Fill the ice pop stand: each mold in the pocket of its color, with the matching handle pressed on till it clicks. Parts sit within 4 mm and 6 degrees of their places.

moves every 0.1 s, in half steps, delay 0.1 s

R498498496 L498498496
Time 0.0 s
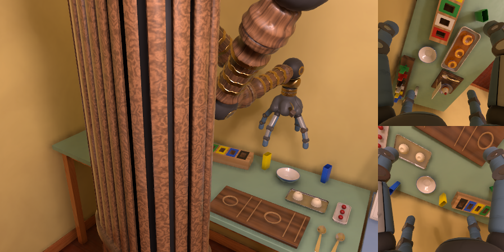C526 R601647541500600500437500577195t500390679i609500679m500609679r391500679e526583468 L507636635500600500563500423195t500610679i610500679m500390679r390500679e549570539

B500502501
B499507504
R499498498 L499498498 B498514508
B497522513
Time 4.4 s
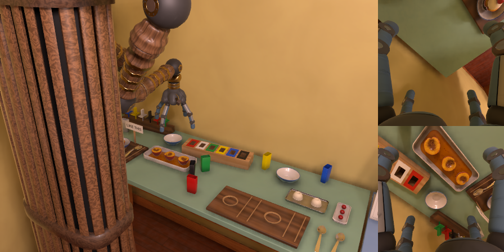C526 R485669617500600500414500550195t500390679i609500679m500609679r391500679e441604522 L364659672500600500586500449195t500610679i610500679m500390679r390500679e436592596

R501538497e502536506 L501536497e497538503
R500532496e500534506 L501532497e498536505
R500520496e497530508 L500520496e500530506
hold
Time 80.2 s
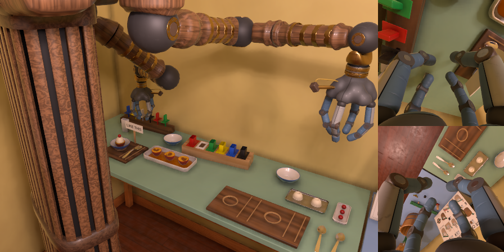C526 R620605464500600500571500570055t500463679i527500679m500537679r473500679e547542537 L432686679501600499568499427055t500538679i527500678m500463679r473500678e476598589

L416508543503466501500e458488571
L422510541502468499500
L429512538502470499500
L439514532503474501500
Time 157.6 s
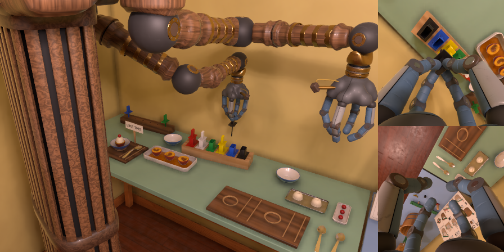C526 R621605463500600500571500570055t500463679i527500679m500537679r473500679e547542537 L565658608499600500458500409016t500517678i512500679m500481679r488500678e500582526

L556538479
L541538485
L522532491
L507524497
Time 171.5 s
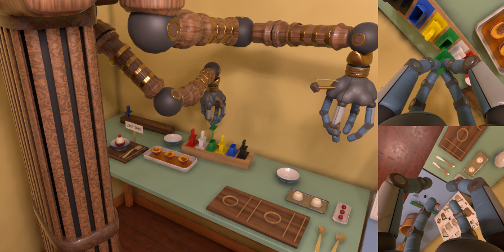C526 R621605463500600500571500570055t500463679i527500679m500537679r473500679e547542537 L536669622508599514459516410017t500517678i512499678m500480678r487499679e483603519

hold
hold
L494498502
hold
hold
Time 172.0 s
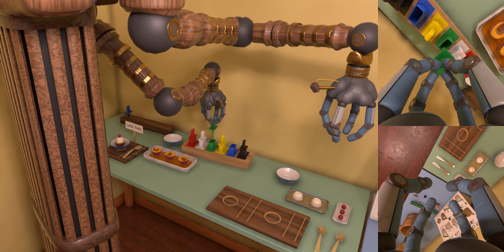C526 R621605463500600500571500570055t500463679i527500679m500537679r473500679e547542537 L536669623508599514459516410017t500517678i512499678m500480678r487499679e483603519

hold
L497520499497500503500
L497544499495498504500
L496564502497498503500
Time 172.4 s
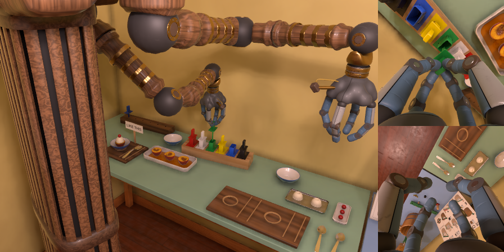C526 R621605463500600500571500570055t500463679i527500679m500537679r473500679e547542537 L536674622505599512459513410017t500517678i512499678m500480678r487499679e483604521

L498574501t500471480i466500473m500541469r538501470
L496562500t500473482i468500476m500539471r536501473e491510515
L496542500t500470479i464500472m499543467r540501468
L499530498t500467476i460500467m499547462r544501463
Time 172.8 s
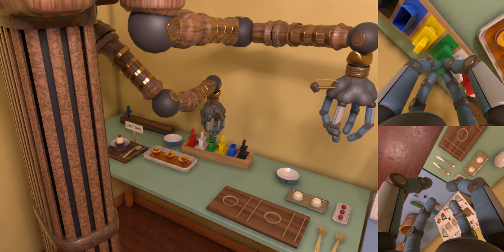C526 R621605464500600500571500570055t500463679i527500679m500537679r473500679e547542537 L536687623504599511459512410017t500517678i512499678m500480678r488499679e480606524

L497532499m499546463r543501464
L496542500t500469477i458501462m500545464r545501461
L494548502t500468476i456501460m500547462r546501459
L495528504i457501461
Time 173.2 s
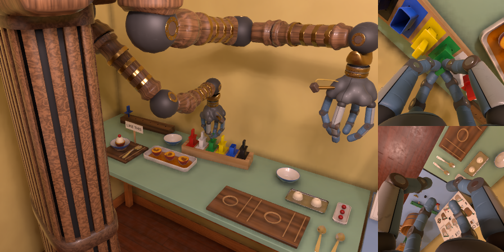C526 R620604462500600501571499570055t500463679i527500679m500537679r473500679e547542537 L536689622505599513459514410016t500515677i512498677m500480678r488498678e480607525

L495506504
L496502502
L496502502
hold
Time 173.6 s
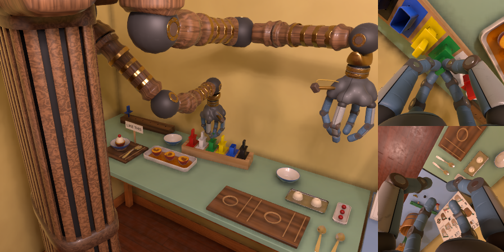C526 R621605464500600500571500570055t500463679i527500679m500537679r473500679e547542537 L536688622505599511459512410016t500516677i512499678m500480678r488499678e480607524

hold
Lt500487491i476501483m500527483r526501481
Lt500511500i509500501m500492500r491500501
Lt500512499
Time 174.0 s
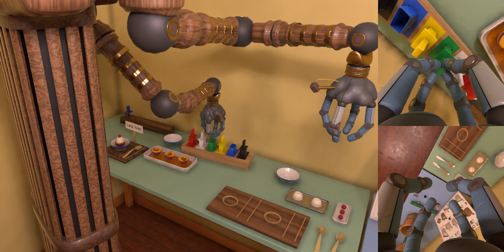C526 R621605463500600500571500570055t500463679i527500679m500537679r473500679e547542537 L536688622505599512459513410020t500519677i513500677m501480677r487500678e480607524

Lt500513499i509498501m500491500r491498501
Lt500504501i507499501m500494501r492499501
Lt500497502i502500500m500500501r498500500
Lt500494502i499501500m500503501r501501500
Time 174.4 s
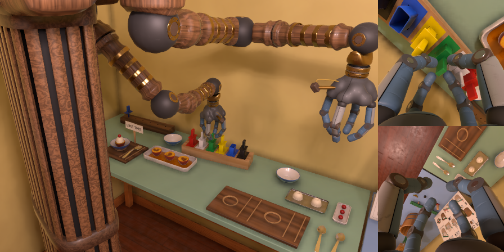C526 R621605463500600500571500570055t500463679i527500679m500537679r473500679e547542537 L536689623505599512459512410037t500528678i522499678m501471678r477498679e480607524

Lt500496501r503501500
hold
hold
Li499501501r501501500
hold
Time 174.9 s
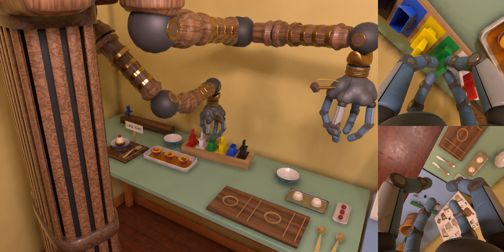C526 R621605463500600500571500570055t500463679i527500679m500537679r473500679e547542537 L536689623505599512459512410030t500524679i521500679m501475679r480500679e480607524

L497496499
L497478499e513490499
L493458503e516486498
L473450518e512490508
L453452537498500501500e508494520
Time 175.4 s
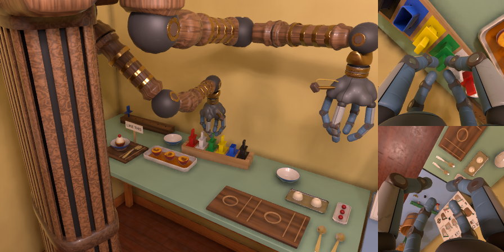C526 R621605463500600500571500570055t500463679i527500679m500537679r473500679e547542537 L535683623505599512459513410030t500524679i520500679m501475679r480500679e481606523

L432462554e507500534
L418472564498502501500e503506544
L414480568496502502500e500508552
L415484568e500506556
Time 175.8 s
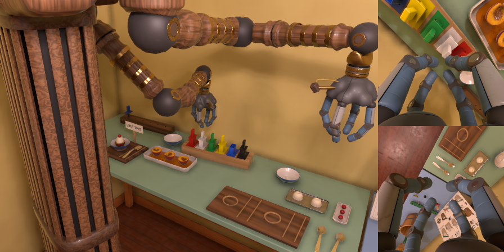C526 R621605463500600500571500570055t500463679i527500679m500537679r473500679e547542537 L519675635505599510458511410030t500524679i520500679m501475679r480500679e481607531

L415488566498500501500e498506557
L413490566498502501500e497506562
L414492568e495506567
L414492568499500503500e493504568
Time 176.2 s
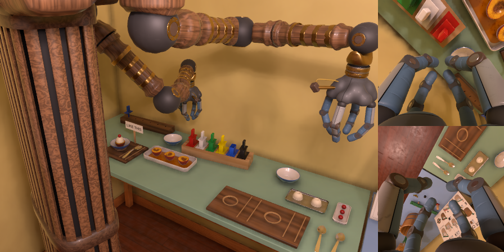C526 R621605463500600500571500570055t500463679i527500679m500537679r473500679e547542537 L501672651504600508457509410030t500524679i520500679m501475679r480500679e480609544

L414494568499500503500e492500570
L413496566498500501500e489500574
L413496566498500501500e488498574
L413498566e484496576
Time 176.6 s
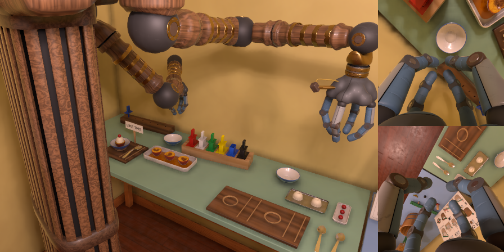C526 R621605464500600500571500570055t500463679i527500679m500537679r473500679e547542537 L482671666503600506457507410030t500524679i520500679m501475679r480500679e478609559

L414498568500502500500e482494577
L413500566498502501500e479492580
L415500566e476490579
L415500566501500502500e474488578
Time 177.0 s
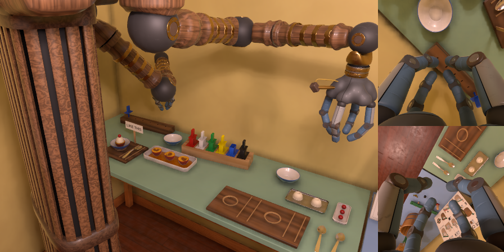C526 R620605464500600500571500570055t500463679i527500679m500537679r473500679e547542537 L462671681503600504456505411030t500524679i520500679m501475679r480500679e473607577

L415502566501502502500e470484579
L415502566
L415504568500500500500
L416506565498500501500
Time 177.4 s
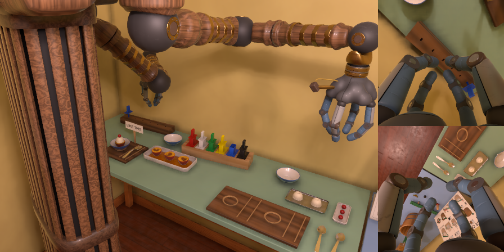C526 R620605464500600500571500570055t500463679i527500679m500537679r473500679e547542537 L443672696502600503455503411030t500524679i520500679m501475679r480500679e464604595

L416506565e453474580
L416508565501502502500e450472577
L416510565e442470578
L418514564e432468576
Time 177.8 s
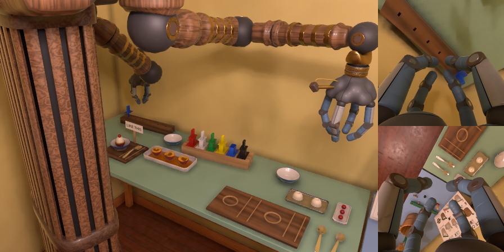C526 R620605464500600500571500570055t500463679i527500679m500537679r473500679e547542537 L424675712501600501454501411030t500524679i520500679m501475679r480500679e452598613

L423516560501500502500e428466571
L432520554
L446522542
L461522531503502501500
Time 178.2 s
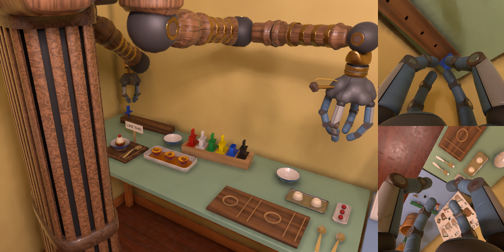C526 R620604464500600500571500570055t500463679i527500679m500537679r473500679e547542536 L407680725500600499454500411030t500524679i520500679m501475679r480500679e435591628

L477522518
L490518506
L498510501
L501500497
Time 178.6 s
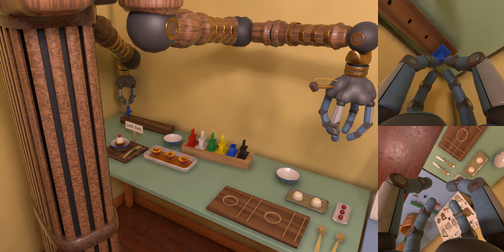C526 R620605464500600500571500570055t500463679i527500679m500537679r473500679e547542536 L403685729500600500453500412030t500524679i520500679m501475679r480500679e429589631

hold
hold
hold
hold
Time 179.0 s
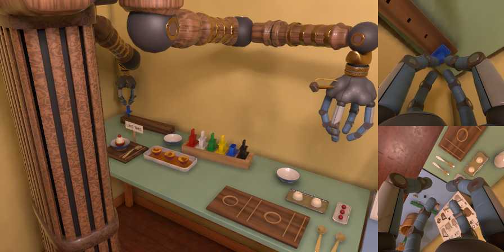C526 R620605464500600500571500570055t500463679i527500679m500537679r473500679e547542536 L403685729500600500453500412030t500524679i520500679m501475679r480500679e429589630

hold
L502496495
hold
hold
L500496496
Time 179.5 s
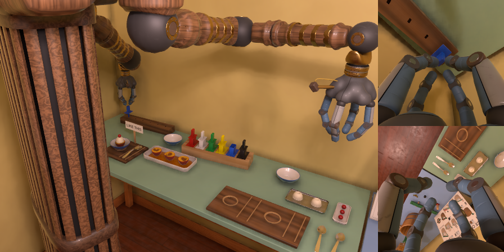C526 R620605464500600500571500570055t500463679i527500679m500537679r473500679e547542536 L403685729500600500453500412030t500524679i520500679m501475679r480500679e430590630

hold
L500504496
L500522496
L500534496500502500500
L500530496
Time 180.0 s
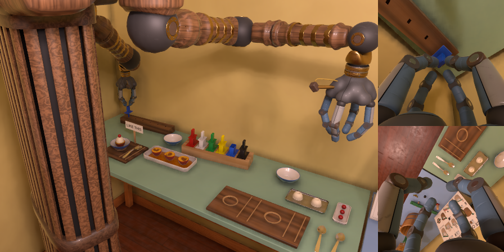C526 R620605464500600500571500570055t500463679i527500679m500537679r473500679e547542536 L403689729500600500452500412030t500524679i520500679m501475679r480500679e427590631

L498518496
hold
hold
L500496496
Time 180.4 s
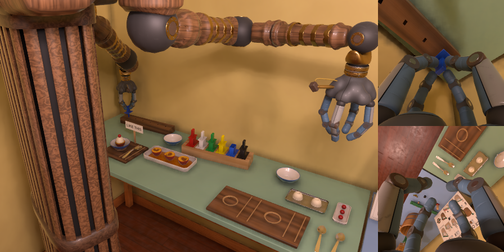C526 R620604464500600500571500570055t500463679i527500679m500537679r473500679e547542536 L403693729500600500452500412030t500524679i520500679m501475679r480500679e425590631

hold
Lt500496500i495500500m499504500r505500500
Lt500495500i494500500
Lt500495500i494500499m500505500r506500499
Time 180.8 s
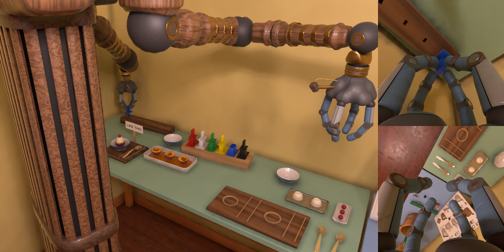C526 R620605464500600500571500570055t500463679i527500679m500537679r473500679e547542536 L403693729500600500452500412026t500522679i518500680m500476679r482500679e425590631

Lt500495500i493500499m500505500r506500499
Lt500501500i496500500m500501500r503500500
Lt500490494i484500490m500515491r515500491
Lt500477485i467500475m500533477r532500476
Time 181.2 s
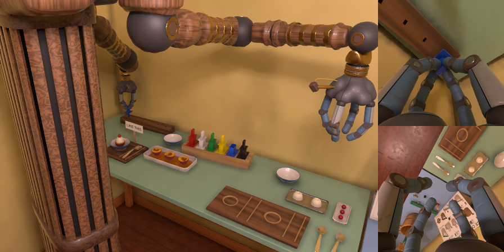C526 R620605464500600500571500570055t500463679i527500679m500537679r473500679e547542536 L403692729500600500452500412021t500520679i514500680m500479680r486500680e425590631

Lt500467476i455499458m500545463r545500459
hold
L500488496i456500460
L500470496
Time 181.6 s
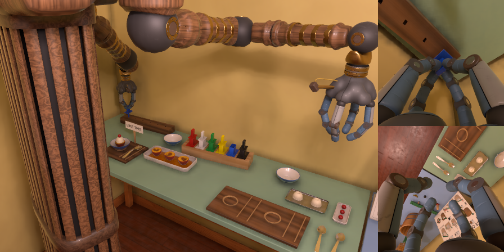C526 R620605464500600500571500570055t500463679i527500679m500537679r473500679e547542536 L403692729500600500452500412017t500517677i512500678m500481678r488500678e425590631

L500454496
L500446496e522488506
L502440495e528484504
L511428489
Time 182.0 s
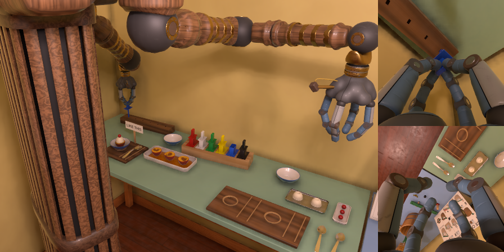C526 R620605464500600500571500570055t500463679i527500679m500537679r473500679e547542536 L403683729500600501452501412017t500517677i512500678m500481678r488500678e432589630

L522420480
L540418466
L557424455
L568434446e570504460
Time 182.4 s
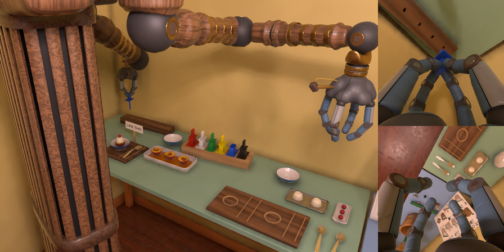C526 R620604464500600500571500570055t500463679i527500679m500537679r473500679e547542536 L410666724500600501452501412017t500517677i512500678m500481678r488500678e446591623

L575444441e569504456
L579454439497498499500e564508452
L580462437e558510448
L582466436e555510445
